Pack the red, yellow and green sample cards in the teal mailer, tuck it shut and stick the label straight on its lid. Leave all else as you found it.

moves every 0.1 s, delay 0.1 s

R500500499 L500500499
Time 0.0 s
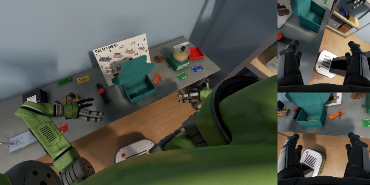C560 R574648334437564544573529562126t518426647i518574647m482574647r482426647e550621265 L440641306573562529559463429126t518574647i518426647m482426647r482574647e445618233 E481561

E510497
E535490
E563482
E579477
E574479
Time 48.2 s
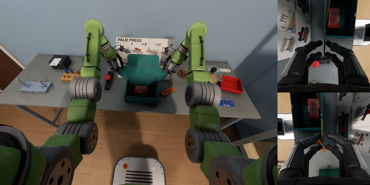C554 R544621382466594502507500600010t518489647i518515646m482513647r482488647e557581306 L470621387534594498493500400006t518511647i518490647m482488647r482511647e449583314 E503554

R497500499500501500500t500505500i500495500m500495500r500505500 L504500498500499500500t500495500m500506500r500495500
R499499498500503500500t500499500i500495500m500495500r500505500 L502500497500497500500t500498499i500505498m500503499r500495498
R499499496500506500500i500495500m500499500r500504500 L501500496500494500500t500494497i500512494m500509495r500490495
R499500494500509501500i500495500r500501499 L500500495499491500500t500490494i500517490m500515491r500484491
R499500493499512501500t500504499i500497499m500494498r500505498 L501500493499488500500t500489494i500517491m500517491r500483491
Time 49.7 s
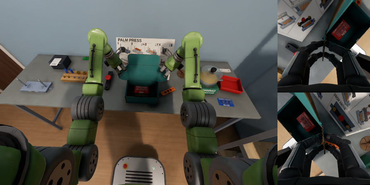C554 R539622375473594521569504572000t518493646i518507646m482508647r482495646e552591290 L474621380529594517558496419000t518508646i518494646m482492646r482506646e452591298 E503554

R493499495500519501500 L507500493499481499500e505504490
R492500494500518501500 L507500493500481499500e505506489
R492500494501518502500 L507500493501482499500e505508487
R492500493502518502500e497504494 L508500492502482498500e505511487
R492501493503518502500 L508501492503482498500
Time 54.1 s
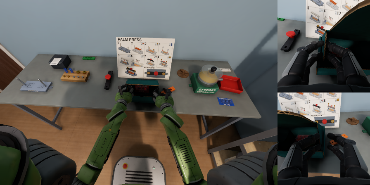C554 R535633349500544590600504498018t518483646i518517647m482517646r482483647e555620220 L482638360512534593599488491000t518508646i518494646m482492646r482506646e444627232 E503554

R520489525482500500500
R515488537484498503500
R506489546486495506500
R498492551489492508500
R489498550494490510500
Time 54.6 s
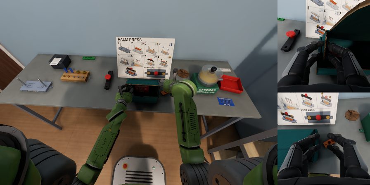C554 R544629364496570571600506499018t518483646i518517647m482517646r482483647e549613248 L482638360512534593599488491000t518508646i518494646m482492646r482506646e444627232 E503554

R480506545497489512500
R473514537500488514500
R469518531503487514500
R467521527504487514500
R467522525504488514500
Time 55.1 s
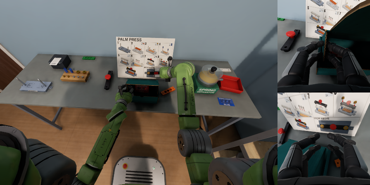C554 R532633387466569563594528520018t518483646i518517647m482517646r482483647e550609273 L482638360512534593599488491000t518508646i518494646m482492646r482506646e444627232 E503554

R469521518504491512500
R471519510503493509500
R476515501502496505500
R482511495
R486509492
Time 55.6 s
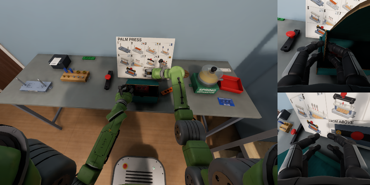C554 R516642395444558559583543536018t518483646i518517647m482517646r482483647e550611281 L482638360512534593599488491000t518508646i518494646m482492646r482506646e444627231 E503554

R488507493
R493504495
hold
R499500499
Lt501487494m499516493
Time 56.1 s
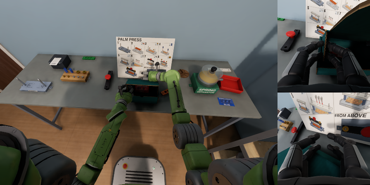C554 R511645393444558560583543536018t518483646i518517647m482517646r482483647e548613279 L482638360512534593599488491000t518508646i518494646m482492646r482506646e444627231 E503554

Lt500490496i499511495m499512495r499489495
Rr500499500 Lt500497499i500504499m500504499r500496499
Lt500501500i500499500m500499500r500501500
Lt500501500i500499500r500501500
Lt500502499i500498499m500499499r500502499
Lt500502500i500498500m500498500r500502500
Rm500500501 Lt500506500i500493500m500495500r500507500
Lt500506500i500491500m500492500r500508500
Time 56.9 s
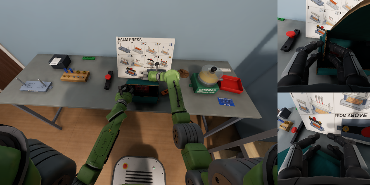C554 R511645393444558559583543536018t518483646i518517647m482517646r482483647e548613279 L482638360512534593599488491003t518511646i518492646m482489646r482508646e444627231 E503554

Li500493500m500493500r500507500
Lt500502500m500495500
Lm500499500
Rm500500499 L498498497m500501500
L495497493m500502500
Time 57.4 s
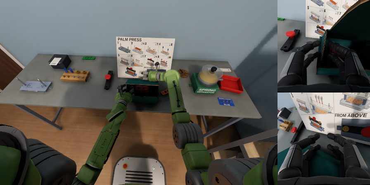C554 R511645393444558559583543536018t518483646i518517647m482517647r482483647e548613279 L482638360512534593599488491017t518517646i518484647m482481647r482516646e444627231 E503554

L495494484501502502500
L496490475501505506500
Re500500500 L499485470500507510500e489497478
L502481470500508513500
R500500499 L505481475499509515500
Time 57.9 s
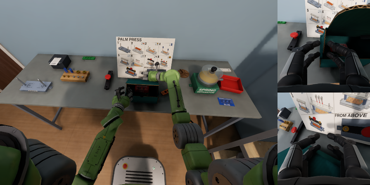C554 R511644393444558559583543536018t518483646i518517647m482517646r482483647e548612279 L480633350515535593599496485018t518517646i518483647m482483646r482517646e440624223 E503554

L508481481499509515500
L508484485499507513500
L507487487499505511500
L504492492500503506500
hold
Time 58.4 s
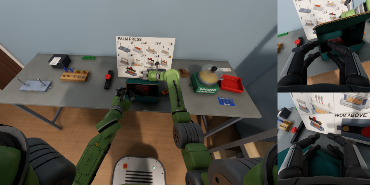C554 R511644393444558559583543536018t518483646i518517647m482517646r482483647e548612279 L484624340518540590594520471018t518517646i518483647m482483646r482517646e435620220 E503554

hold
L500500500500500500500
hold
L501499499500501501500t500498500i500503500m500503500r500497500
L503495497499503507500t500496500i500505500m500505500r500495500e501502505
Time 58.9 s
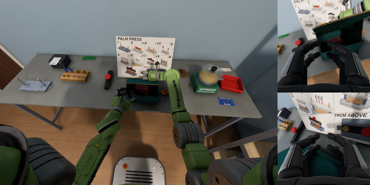C554 R511644393444558559583543536018t518483646i518517647m482517646r482483647e548612279 L484623340519541589593522470018t518517646i518483647m482483646r482517646e435619219 E503554

Rm500500501r500501500 L506491495499506513500t500496500e502505511
Re500501500 L510487494499509518500t500496500i500505500m500505500r500495500e504509516
L512484493498512522500t500496500i500505500m500505500r500495500
L513482493498513524500t500496500i500505500m500505500r500495500
Rm500500499 L514483494498512524500t500496500i500505500m500505500r500495500
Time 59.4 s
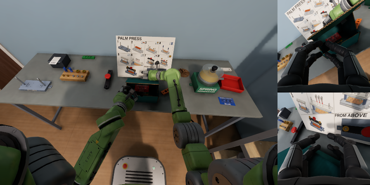C554 R511643393444558559583543536018t518483646i518517647m482517647r482483647e548611279 L488616337519548585576548456004t518511646i518490647m482490647r482510647e436620226 E503554

L516484497498512524500t500496500i500505500m500505500r500495500
L517484500498512524500t500496500m500504500
R500500499 L518484503498512524500t500498499i500505498m500505498r500495498
L520484505498512524500t500490495i500516492m500516492r500484492
L521484507498512524500t500496498i500508497m500508497r500492497
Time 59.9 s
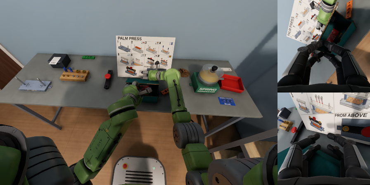C554 R511643393444558559583543536018t518483646i518517647m482517646r482483647e548611279 L497608337513558580536573441000t518507647i518494647m482493647r482506647e444617240 E503554

Rr500499500 L520485508498512523500i500506498m500506498r500493498
L517487507498511520500t500497499r500494498
L513489505498508515500m500506497r500494497
L508494502499504508500i500505497
Lm500506497
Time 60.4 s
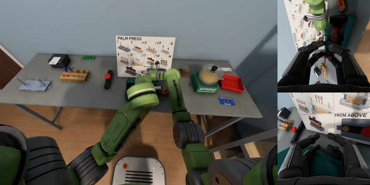C554 R511643393445558559583543536018t518483646i518517647m482517646r482483647e548611279 L506602340505564576496576436000t518507647i518495647m482494647r482506647e457610252 E503554

Rm500500501 Lr500495497
Rr500501500 Lm500505497
Lt500497498i500505498
Rm500499500
Lm500505498r500495498
L500500500
Rm500499499
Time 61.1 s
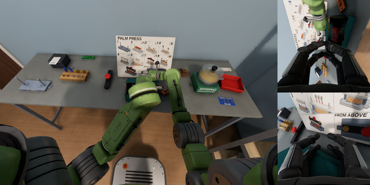C554 R511643393444558559583543536018t518483646i518517647m482517647r482483647e548611279 L506602341505564576496576436000t518507646i518495646m482493646r482506646e458610253 E503554

L500500499m500505498
Lt500498499r500496498
Li500504498
Rm500501500 L500501500500501500500m500504498
L500504501
R500501498e500500500 L499507501e500508501
Re500499499 L499509502e501511501
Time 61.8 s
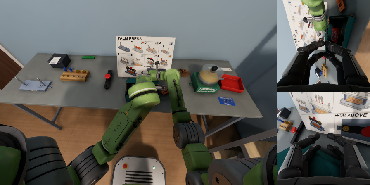C554 R511643393444558559583543536018t518483646i518517647m482517646r482483647e548611279 L507603341506565576495576436000t518508646i518495646m482493646r482506646e458610253 E503554

Re500499499 L500509502e500508501
R500501498501500501500 L500507501
L500509500500501500500
R500501499 L500510499r500499500
Rr500499500 L500513498m500506498r500500501
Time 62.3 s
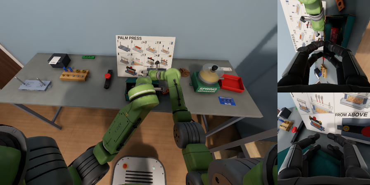C554 R511642393444558559583543536018t518483646i518517647m482517646r482484647e548609279 L506606342506564577495577436000t518508646i518495646m482491647r482503644e458613253 E503554

L501516496
L501520495m500506498
L501524496r500501501
Rr500498500 L501527498m500505497
L501530500
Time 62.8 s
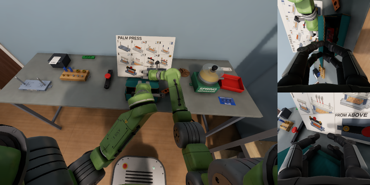C554 R511642394444558559583543536018t518483646i518517647m482517646r482484646e548610280 L506613339506564577495577436000t518507646i518495646m482491647r482503643e454616250 E503554

Rr500497500 L501531505
L501529510t500496498i500507497m500508497r500495499
Rm500500501 L502525515t500495498m500508497r500493498
Rr500498501 L502522519m500508498r500491498
L502517521t500494498i500507497m500509497r500490497
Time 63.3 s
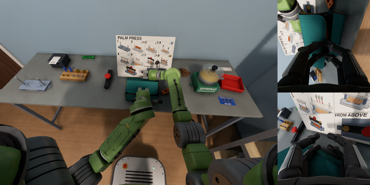C554 R511642393444558559583543536018t518483646i518517647m482517647r482483646e548609279 L506628341506565576495576436000t518507646i518497645m482494645r482507645e451620247 E503554

Rm500499500 L501511520t500492497i500509496m500510496r500487495
R500500498506500500500 L501509516t500491497i500511496m500510496r500485494
R500498497515500501500 L501510512i500510496r500487494
R499497496520500501500 L500510506t500490496i500511495m500511495r500486494
R500498496521501500500m500500499 L500507501t500489495i500512494m500513494r500484493
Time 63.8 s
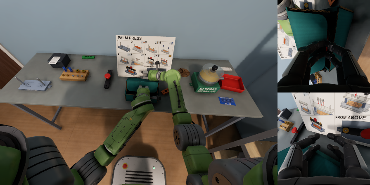C554 R511641393444553564583539540018t518483646i518517647m482517647r482482647e548612276 L507635351506565576495576436000t518508647i518497646m482495646r482507647e454622250 E503554

R500499496519501500500 L498504497t500488494i500514493m500515493r500483492
R500501496516500501500 L493502494t500491496i500510495m500511495r500487494
R500502496513500501500r500500501 L490498493t500496498i500502499m500504499r500494498
Rr500501500 L491494492t500497498m500503499r500495498
Rr500501500 L493485491499499501500i500501499m500503498
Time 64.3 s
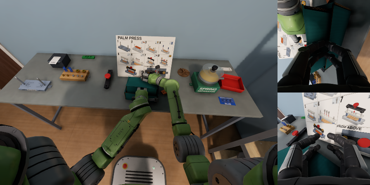C554 R511639393445535576584525548018t518483646i518517647m482517646r482482647e548619268 L505637349507564576495577436000t518508647i518497646m482495646r482506647e452622248 E503554

L494474489497499501500
L496466497495500500500r500495497
L498462513493500500500
Rr500501499 L499470525491500501500
Rr500502499 L501488530490500501500
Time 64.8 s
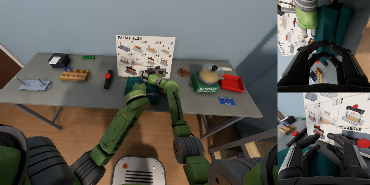C554 R511639393445533577584525549018t518483646i518517647m482517646r482482647e548620268 L502623349506569572495572431000t518508646i518495646m482494646r482506647e455617252 E503554

L502503527492500501500
L501511519494500500500
R501500500501500501500 L500516509496500500500
R503496502499500501500 L500519499
R509490504495499501500 L500521493m500503499r500496498
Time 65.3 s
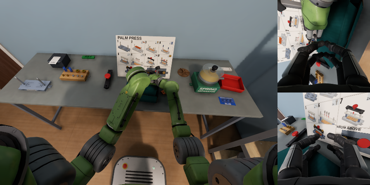C554 R511639392446533577584525548018t518483646i518517647m482517646r482482647e548619267 L502625360505579561494562421000t518508646i518495646m482494646r482506646e462611265 E503554

R517483506490499501500 L500522491
R526479506486500501500r500499500 L500521492
R535478504484500501500r500499500 L500520493
R538480502485500501500 L499517496
R537483501488500500500 L499515497t500494497i500508496m500509496r500491496
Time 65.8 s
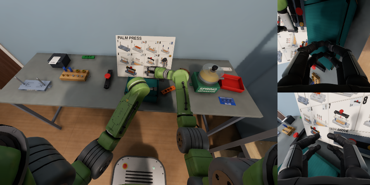C554 R522631395444547568583537543018t518483646i518517647m482517646r482483646e552611275 L502636357505579561493562421000t518508646i518495646m482493646r482506646e459616259 E503554

R527488500492500500500 L499510498t500486493i500521489m500521489r500479489
R512494499 Lt500479488i500530480m500531480r500470480
Li500530480
Lr500471481
Li500530481
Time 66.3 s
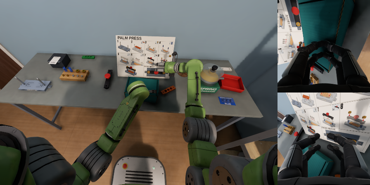C554 R534626395444555562582542538018t518483646i518517647m482517646r482483646e556605281 L502640356505579562493562422000t519505645i518495645m482493646r482503645e458617258 E503554

Lt500480489
Li500531481
Lm500533481
hold
R499500501 Lm500533480
Lr500471481
hold
R500499498500499499500t500502500i500497500m500498500r500502500 L500502500m500532480
R500496494500495497500t500505500i500495500m500496500r500504500 L499492497t500489493i500520488m500521487r500482489
